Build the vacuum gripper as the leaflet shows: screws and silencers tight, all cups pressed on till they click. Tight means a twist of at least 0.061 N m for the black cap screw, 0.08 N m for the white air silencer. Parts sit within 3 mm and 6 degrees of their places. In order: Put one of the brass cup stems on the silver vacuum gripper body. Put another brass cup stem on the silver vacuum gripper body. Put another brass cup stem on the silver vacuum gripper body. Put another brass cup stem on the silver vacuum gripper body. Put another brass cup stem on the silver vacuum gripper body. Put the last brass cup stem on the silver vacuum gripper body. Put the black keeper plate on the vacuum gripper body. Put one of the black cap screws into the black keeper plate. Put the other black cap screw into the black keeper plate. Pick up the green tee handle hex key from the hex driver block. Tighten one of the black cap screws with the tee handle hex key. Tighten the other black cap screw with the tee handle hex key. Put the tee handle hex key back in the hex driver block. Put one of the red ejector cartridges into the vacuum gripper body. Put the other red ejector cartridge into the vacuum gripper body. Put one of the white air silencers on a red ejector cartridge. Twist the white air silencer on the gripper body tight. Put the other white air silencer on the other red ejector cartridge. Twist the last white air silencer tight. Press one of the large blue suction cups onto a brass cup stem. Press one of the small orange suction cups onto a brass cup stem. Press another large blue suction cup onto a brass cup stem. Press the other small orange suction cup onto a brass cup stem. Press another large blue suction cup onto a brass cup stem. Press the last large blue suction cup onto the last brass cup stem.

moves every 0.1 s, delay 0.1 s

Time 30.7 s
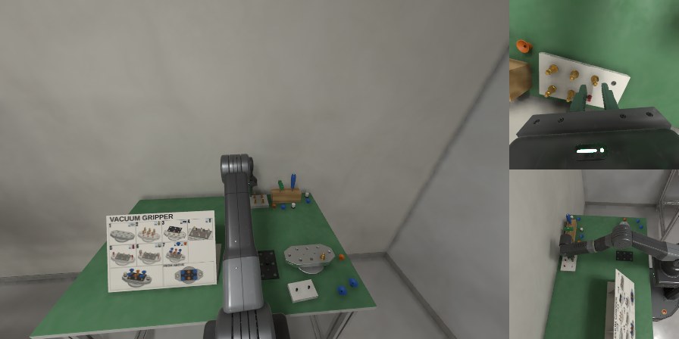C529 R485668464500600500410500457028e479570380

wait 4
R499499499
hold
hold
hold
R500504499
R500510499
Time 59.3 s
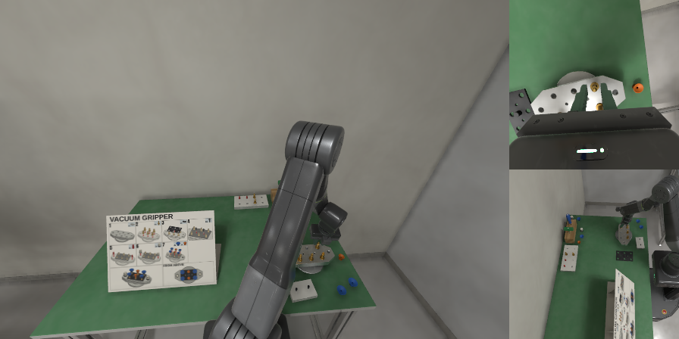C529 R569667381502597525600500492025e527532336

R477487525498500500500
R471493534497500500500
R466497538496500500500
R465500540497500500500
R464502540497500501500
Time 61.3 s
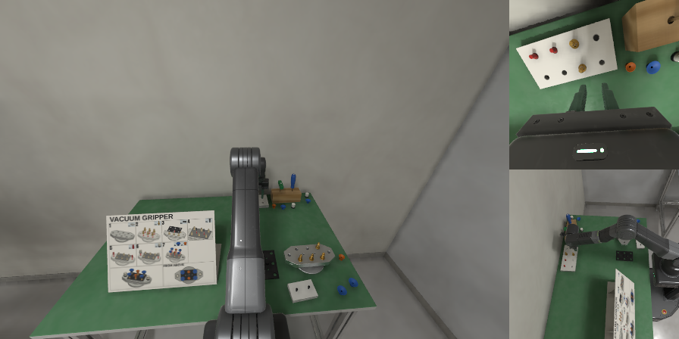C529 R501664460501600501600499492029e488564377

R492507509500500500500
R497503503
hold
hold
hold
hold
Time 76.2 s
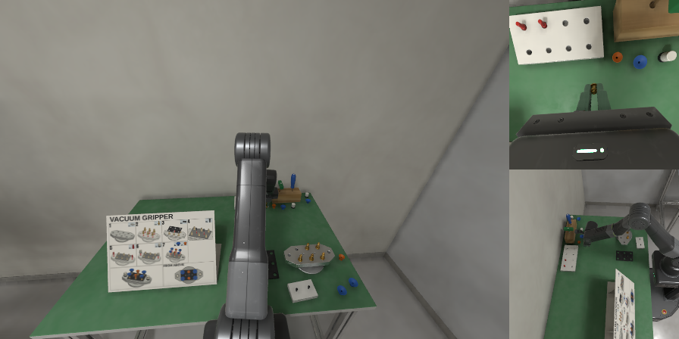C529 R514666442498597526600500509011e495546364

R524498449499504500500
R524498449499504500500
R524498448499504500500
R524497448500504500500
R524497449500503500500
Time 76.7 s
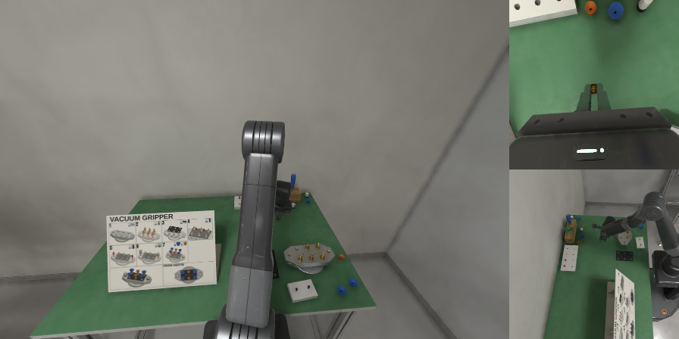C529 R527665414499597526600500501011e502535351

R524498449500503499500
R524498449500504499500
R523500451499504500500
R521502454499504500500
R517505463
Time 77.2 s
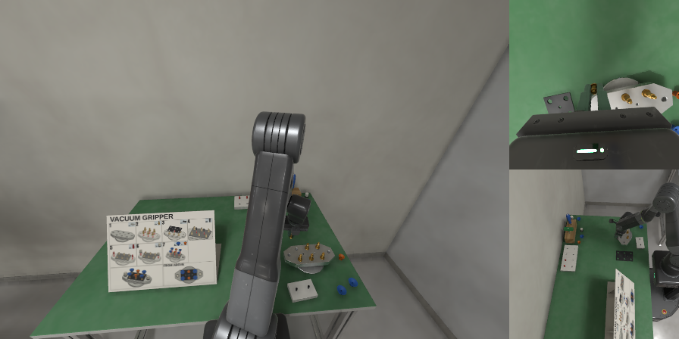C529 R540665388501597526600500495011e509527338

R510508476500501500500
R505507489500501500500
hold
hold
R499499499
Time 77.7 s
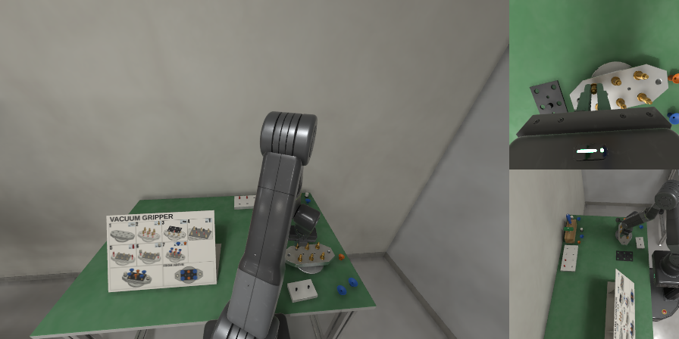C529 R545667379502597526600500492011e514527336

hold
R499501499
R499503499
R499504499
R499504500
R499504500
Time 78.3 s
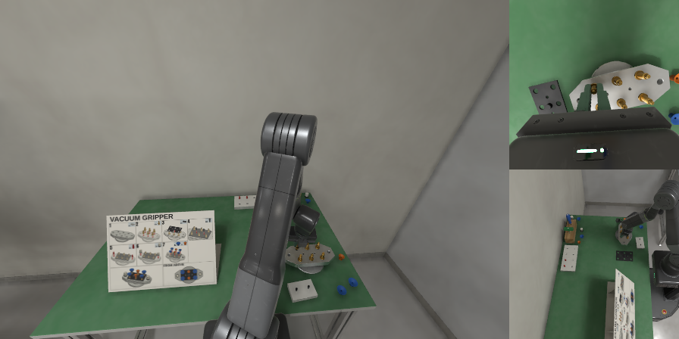C529 R545669379502597526600500492011e514528337

R499504499
R500504499
R500504499
R499504499
R499504499
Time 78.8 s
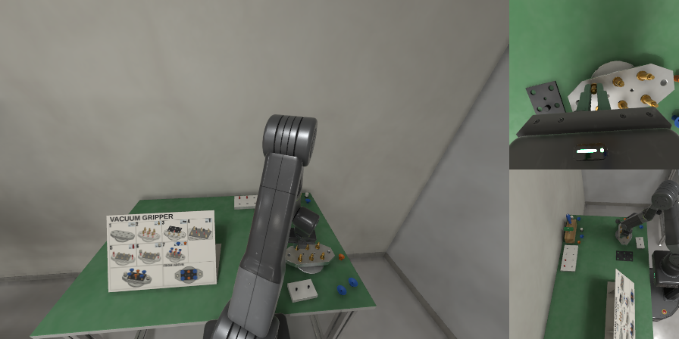C529 R545671379502597526600500492011e515529339

R499503500
hold
hold
R499499499
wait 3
R500500500500500500514
hold
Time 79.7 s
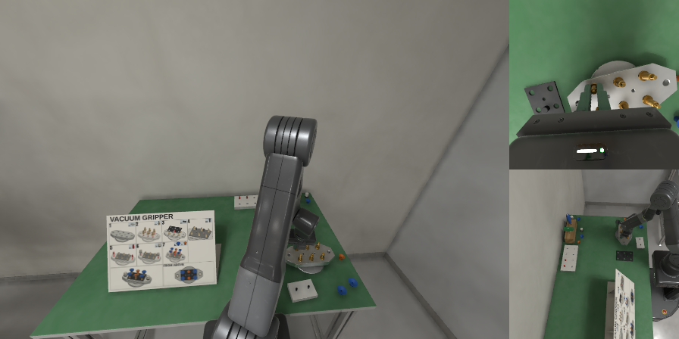C529 R544672379502597526600500492011e516530340

hold
hold
R499499499
hold
R499497499
R499492499
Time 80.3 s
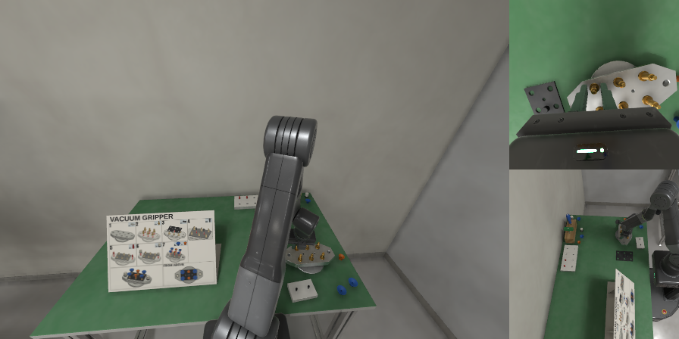C529 R544672379502597526600500492025e516530340

R499485499
R499478499500501500500
R495478498499505501508
R486485495497514503500
R477495492495522505500
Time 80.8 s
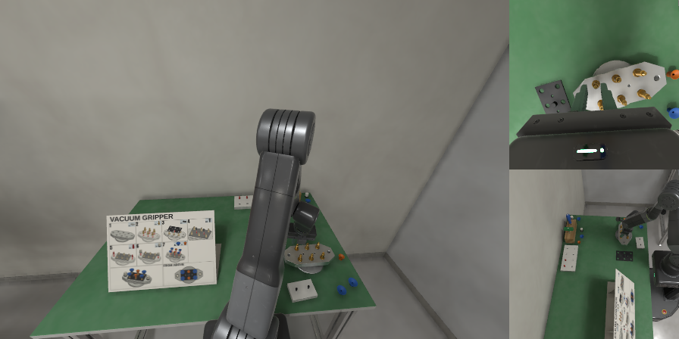C529 R543663379502597525599501486025e512525333

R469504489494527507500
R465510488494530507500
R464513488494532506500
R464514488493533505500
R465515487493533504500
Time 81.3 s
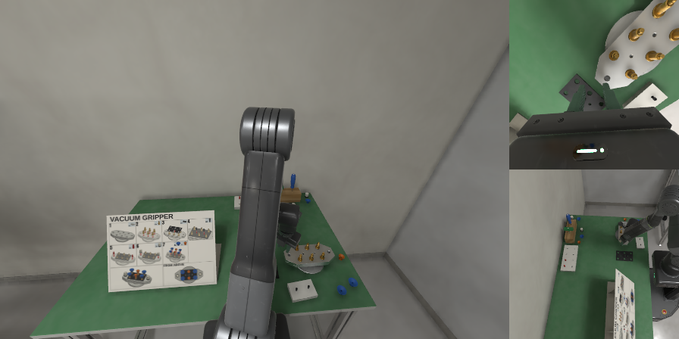C529 R526667373501599512577507437033e503524335

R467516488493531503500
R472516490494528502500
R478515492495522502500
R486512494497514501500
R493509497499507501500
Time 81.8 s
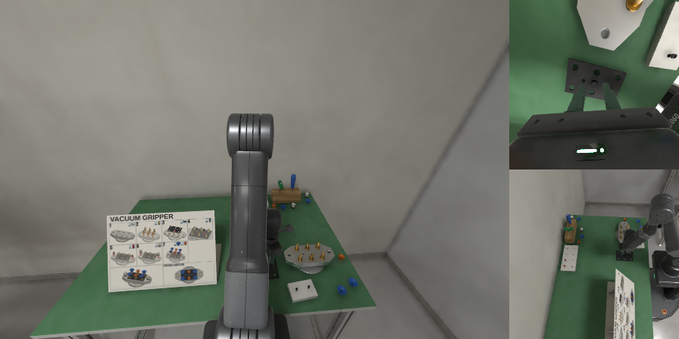C529 R511676368500600500538500407033e494529343

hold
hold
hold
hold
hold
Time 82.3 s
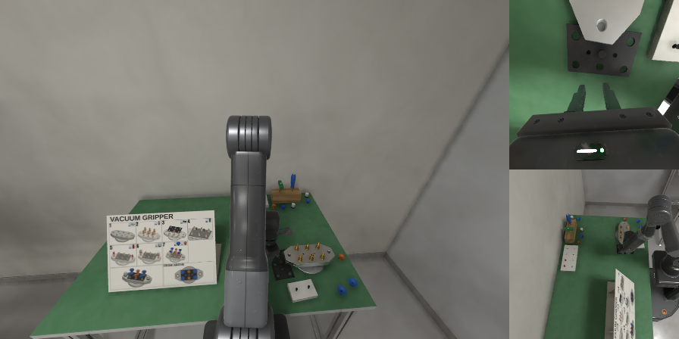C529 R510678367500600500534500406033e493530346

R504499499500502500500
R509498499500504500500
R517496500500506500500
R524495500500508500500
R528497499500510500500
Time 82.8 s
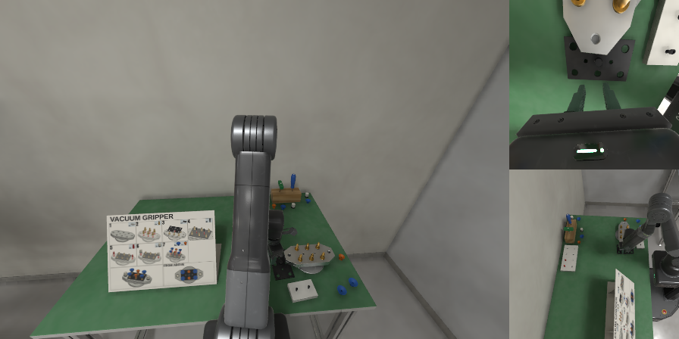C529 R516677368500600500527500404033e496530345

R526499499500510499500
R518503500500506499500
R509505499500503500500
R503504499
hold
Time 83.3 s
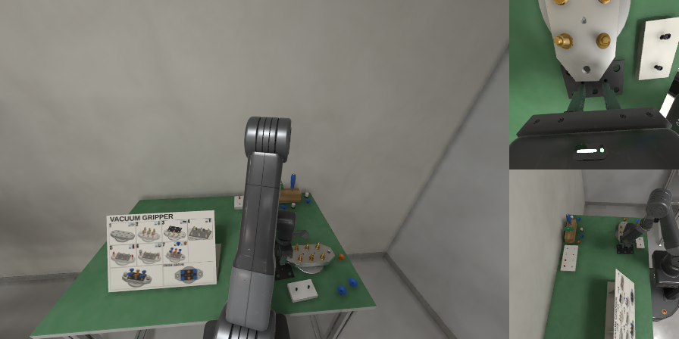C529 R525678367500600500515500401033e504531346

R500499500
hold
R500500499
R500503499
R500506499
R500511500
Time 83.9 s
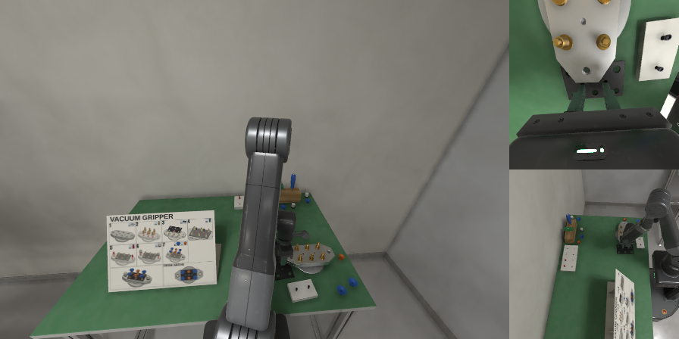C529 R526678368500600500516500401033e505532347

R499515499500499500500
R499513499
R499508499500500500468
R500503499
hold
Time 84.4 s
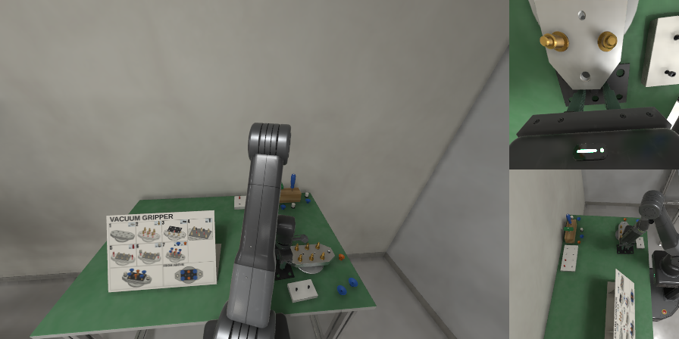C529 R526685368500600500516500401033e506537353

hold
R499499499
R495497499
R489495498
R481495497
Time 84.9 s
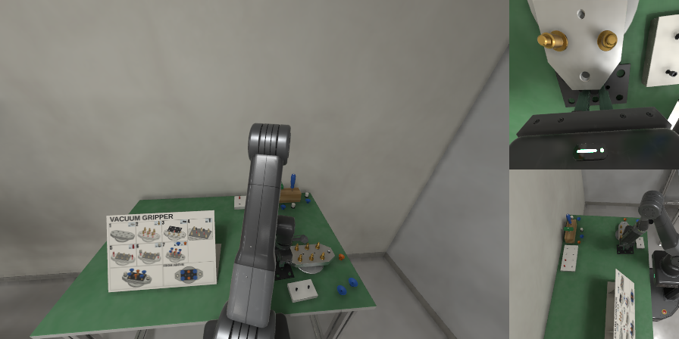C529 R525685367500600500516500401015e505537353

R476495497
R479495498
R486494498
R493490498
R498484499501497500500
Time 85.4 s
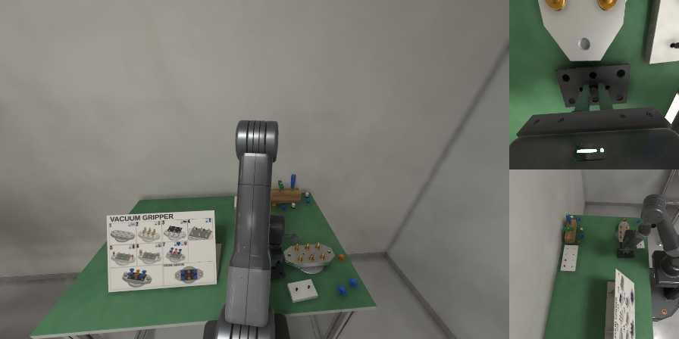C529 R515682367500600500516500401015e498534351

R501472499501486500500
R505460500500474500500
R514452501500465500500
R524452503500461500500
R538465505500459499500
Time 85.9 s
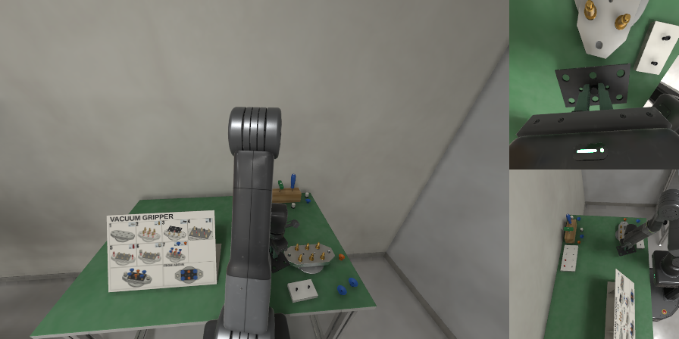C529 R518665367500600501549501413015e497523333

R549481507499458499500
R557496509499457499500
R559507509500457499500
R554513507500461499500
R544514506500468499500
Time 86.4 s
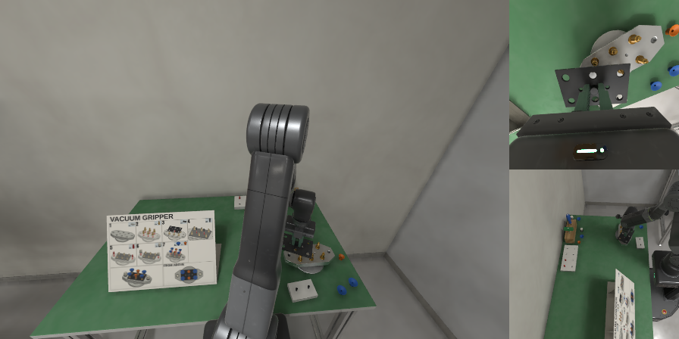C529 R543657371499600500596501474015e509523329

R529513504500479499500
R515512501500488499500
R505507500
hold
hold
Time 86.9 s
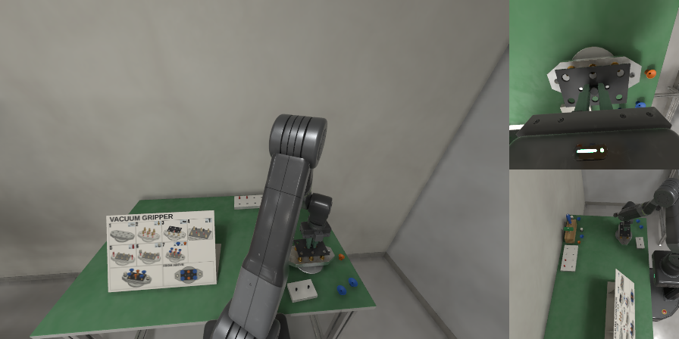C529 R557663373500600500600500509015e519529336

hold
hold
hold
R498499499
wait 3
R499501500
R499503500
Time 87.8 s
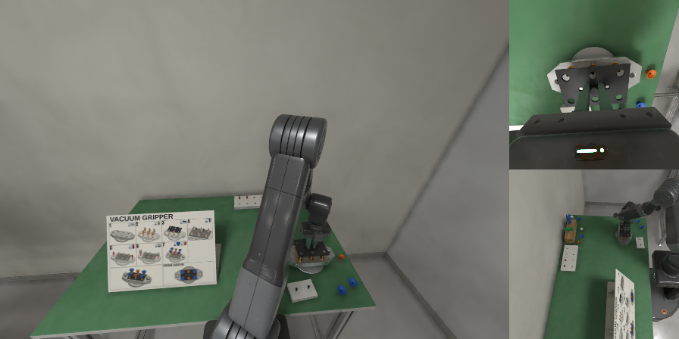C529 R557663373500600500600500509015e519529336

R499504500
R499504499500499500500
R500504499
R500504499
R499505499
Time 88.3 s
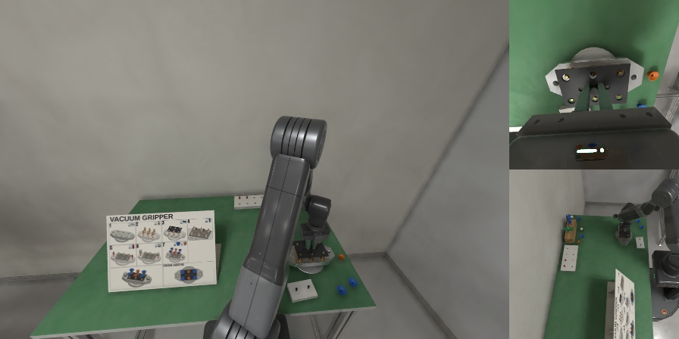C529 R557666373500600500600500510015e520530338

R499505499
R499504499
R499504499
R499505499
R499505500
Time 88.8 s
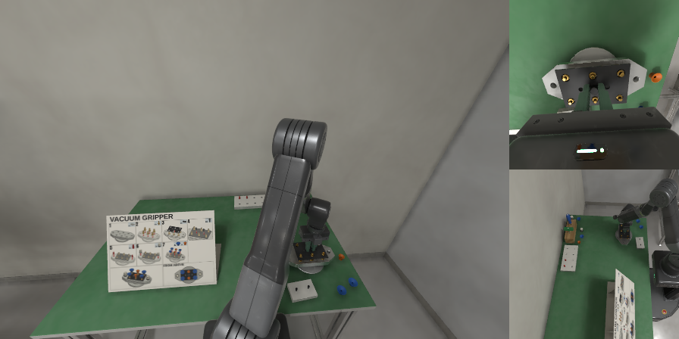C529 R557669373500600500600500510015e521532340

R499504499
R499504499
R499504499
R499504499
R499503499
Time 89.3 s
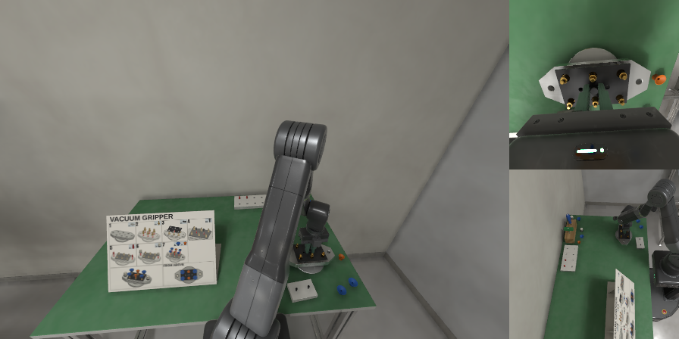C529 R557672373500600500600500510015e522533342

hold
hold
R500500499
R500500499500500500512
hold
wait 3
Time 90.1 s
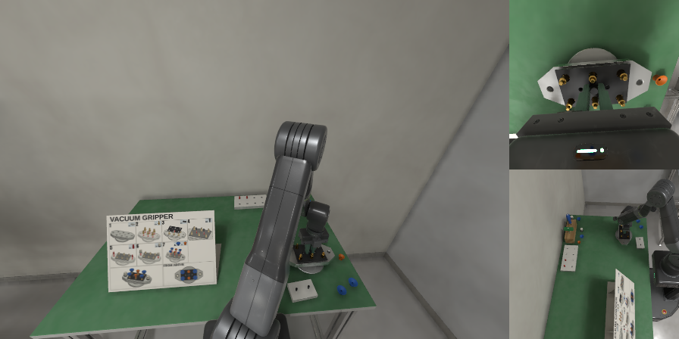C529 R557673373500600500600500510021e522534343

hold
R499498499
R499492499
R499485499
R499478498501502500500
R498475493500506500497
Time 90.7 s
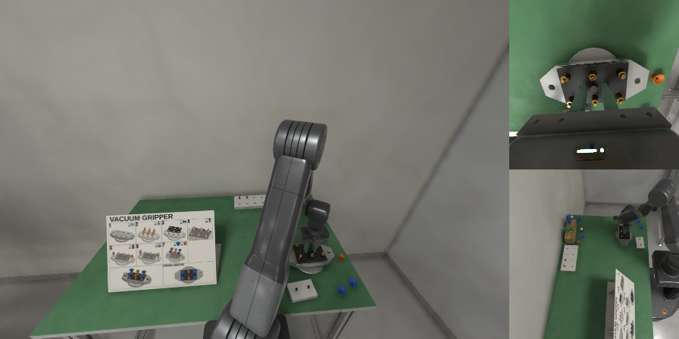C529 R557669373500600500600500509027e520531339

R494482480500513500500
R490492465500519500500
R486503451500526500500
R484511444500531500500
R485519448500530500500
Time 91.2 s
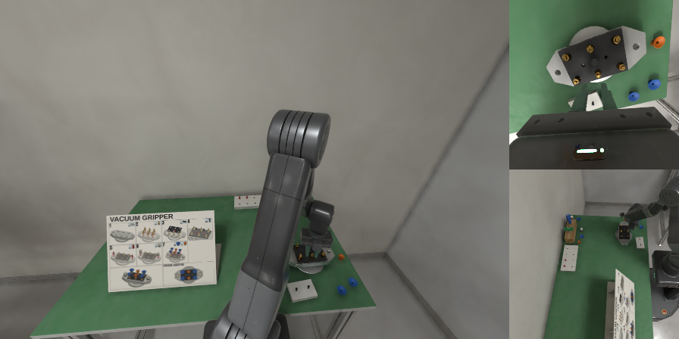C529 R554663360500600500598500481024e517525330

R488522459500525500500
R493521475499517500500
R496516489499509500500
R498509497
R499503499500501500500
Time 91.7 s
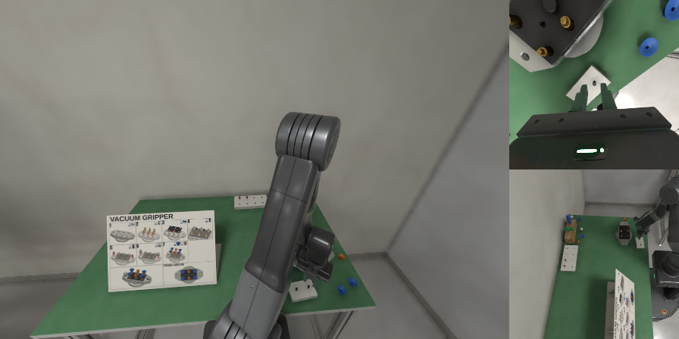C529 R549674341500600500583500444024e522527331

hold
hold
R499504499
R499510498
R499512498
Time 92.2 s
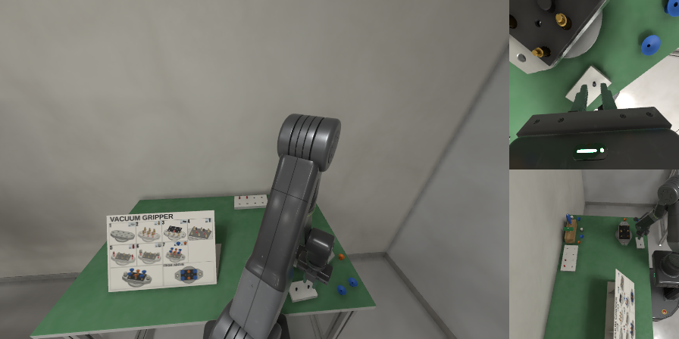C529 R549675341500600500582500443024e523528333

R499511499500500500476
R499507499
hold
hold
hold
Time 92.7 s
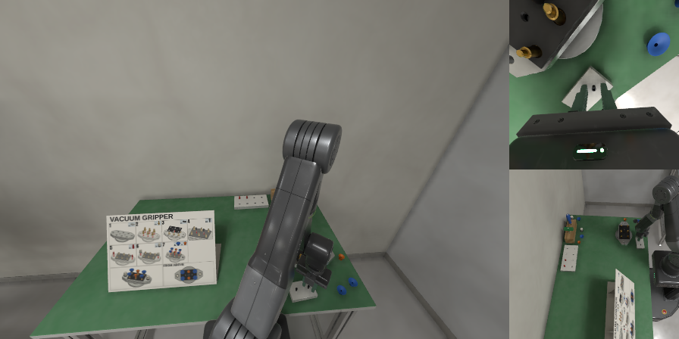C529 R549680341500600500582500443023e526532337

hold
R499498500
R499493500
R499487500
R500478502500505500500
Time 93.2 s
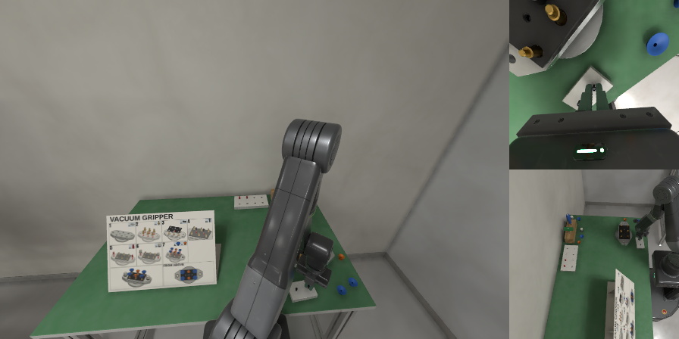C529 R549678341500600500582500443007e524529334

R500471506500512500500
R500469520500520500500
R502472536500526500500
R503480549500530500500
R503490554500532500500
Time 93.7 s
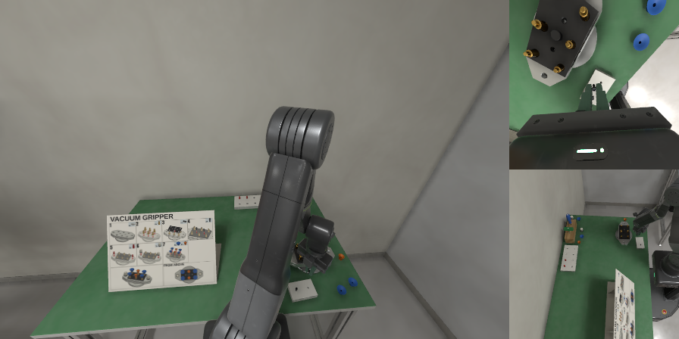C529 R550665350500600500564500423007e516523327

R503501549500529500500
R502509539501524500500
R501512523501516500500
R500512509501508500500
R500507501501503500500
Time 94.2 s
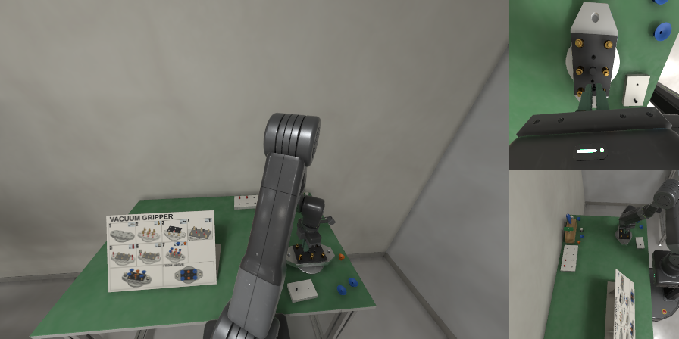C529 R551666372500600499521499402007e516528337

R499502499
hold
hold
hold
R500501498
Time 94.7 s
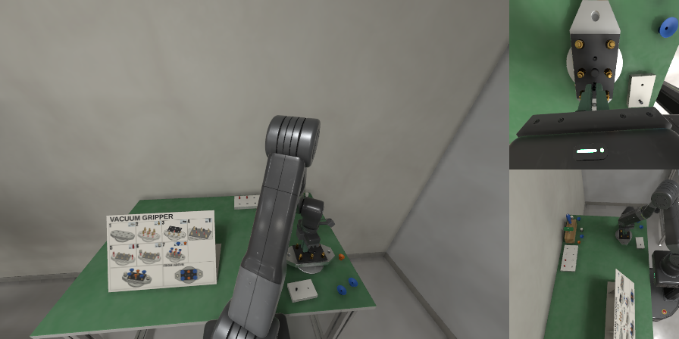C529 R551668373500600500519500402007e517530339

R500503498
R499504499
R499504500
R499504499
R499504499
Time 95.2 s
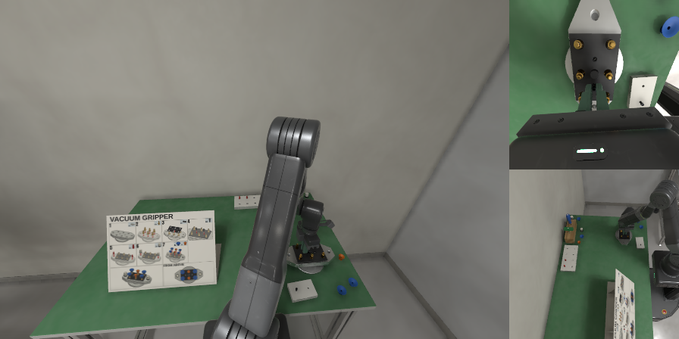C529 R551670373500600500519500402007e517531340

R499505499
R499504499
R500504499
R500503499
R499502499
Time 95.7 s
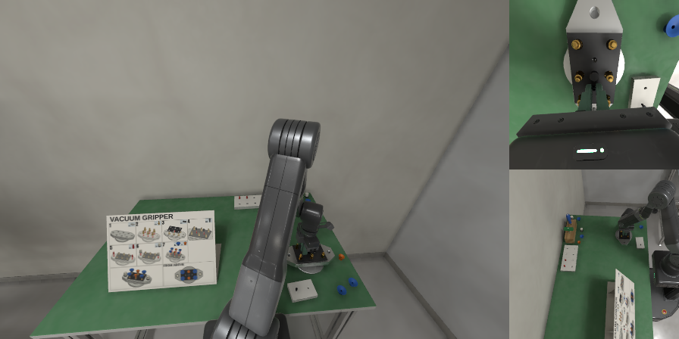C529 R551672373500600500519500402007e518532342

hold
hold
hold
R499499499500500500511
hold
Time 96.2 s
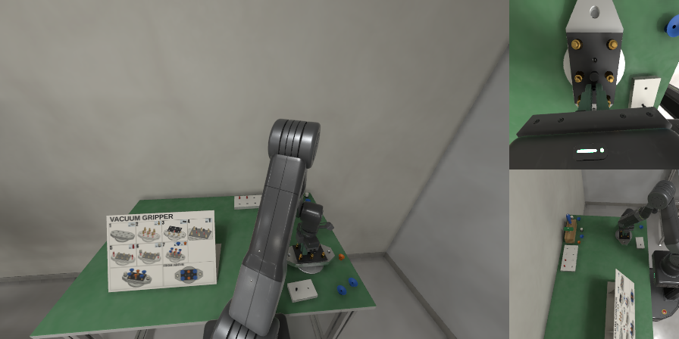C529 R551672373500600500519500402007e518532343

hold
hold
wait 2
R500498500
R500493500
R499487499
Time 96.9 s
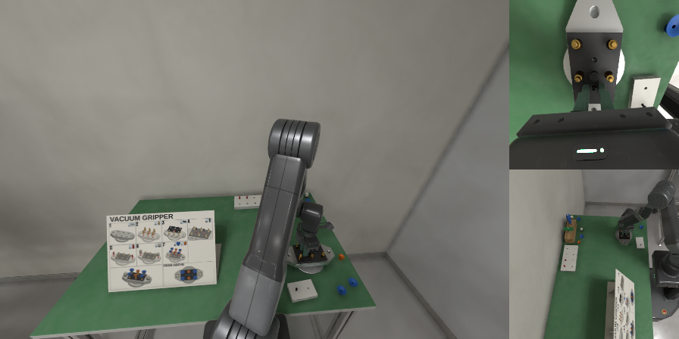C529 R551672373500600500519500402018e518532342

R499479498500502500500
R498474495500505500506
R494477486500508500500
R488485475500511500500
R484497465500514500500
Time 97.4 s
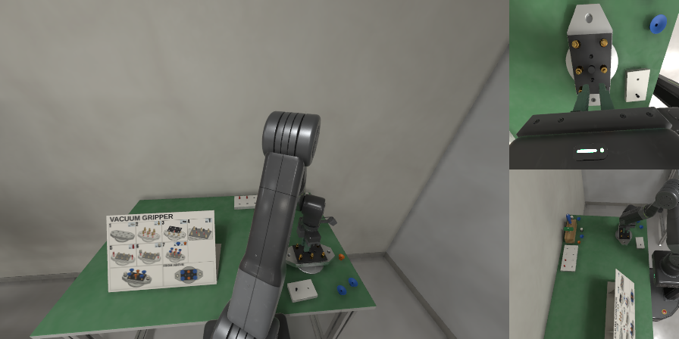C529 R550662370500600500512500401018e514526333

R482508458500516500500
R481515455500518500500
R481518457500518500500
R483520461500516500500
R486520467500514500500
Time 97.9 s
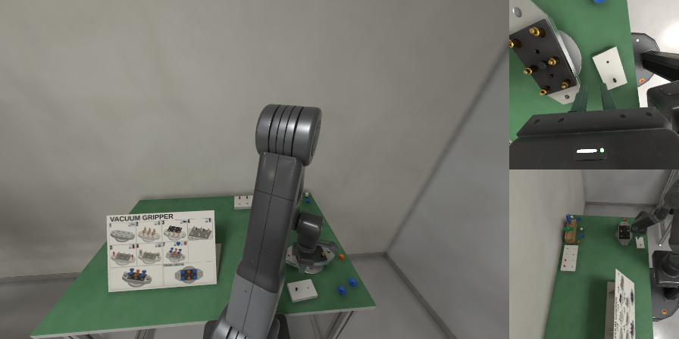C529 R541666349500600500482500402024e512522327

R491516478499509500500
R495511488499505500500
R497506495
hold
hold
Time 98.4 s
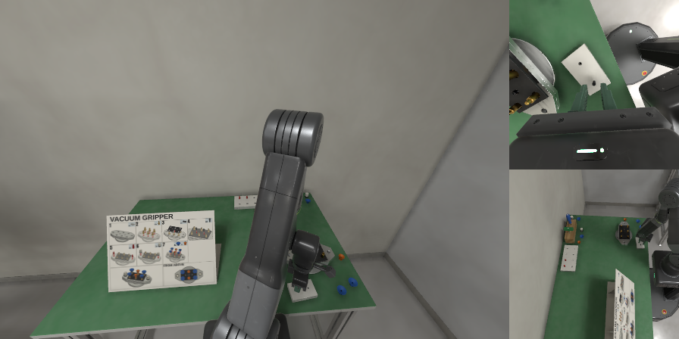C529 R537674338500600500467500406024e515525332

hold
hold
hold
R500500501
hold
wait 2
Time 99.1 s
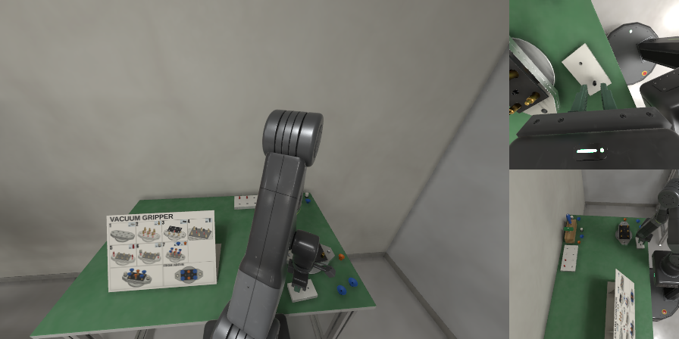C529 R537674339500600500467500406024e515526333

R499506499
R499511499
R499513499
R499512499
R500508499
R500502500
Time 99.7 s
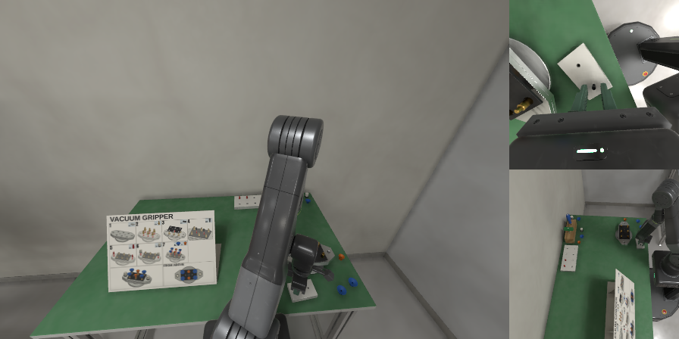C529 R537679339500600500467500406024e518530339

hold
R499499499501500500476
hold
R499500499500500500500
hold
